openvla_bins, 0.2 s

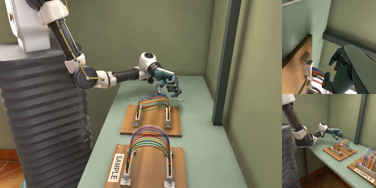R 114 11 981, -10 76 -65, 99 6 -8, 9, tips 18 30 106, 18 64 108, 6 44 73, -10 40 66, -21 39 59. Base. Camera 513, -1 -90 -44

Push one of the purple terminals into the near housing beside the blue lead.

125 126 142 144 121 142 22 128 128 128 128 128 128 128 128 129 128 128 128 128 128 128 128 128 128
